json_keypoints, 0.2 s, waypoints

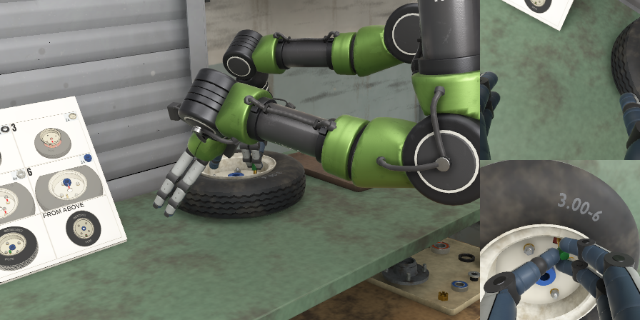R 651 -57 97, -7 13 -99, -47 87 15, 0, tips 0 -8 145, 12 8 146, -12 1 145. L 509 220 152, 58 0 -81, 28 -94 20, 126, tips 0 76 145, 12 -74 147, -12 -74 146. Base. Camera -344 849 505, 72 -63 -29, -66 -75 -4
{"right": {"points": [658.8, -72.8, 215.4, 655.6, -65.4, 95.3, 646.3, -48.0, 98.3], "thumb": [0.0, -8.4, 144.9], "index": [11.5, 8.3, 146.1], "middle": [-11.5, 1.3, 144.7]}, "left": {"points": [439.1, 219.8, 249.4, 529.6, 151.4, 166.5, 489.0, 288.8, 137.6], "thumb": [0.0, 75.6, 145.2], "index": [11.5, -73.9, 146.7], "middle": [-11.5, -73.7, 146.4]}, "base": [0.0, 0.0, 0.000]}

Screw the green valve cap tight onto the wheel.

{"right": {"points": [643.8, -74.4, 215.8, 645.2, -68.0, 95.5, 648.9, -48.5, 98.3], "thumb": [0.0, -1.5, 142.0], "index": [11.5, 2.7, 143.8], "middle": [-11.5, -0.1, 143.7]}, "left": {"points": [438.7, 219.8, 249.6, 529.2, 151.4, 166.8, 488.6, 288.8, 137.9], "thumb": [0.0, 75.7, 144.9], "index": [11.5, -73.6, 146.6], "middle": [-11.5, -73.6, 146.7]}, "base": [0.0, -0.1, 0.000]}
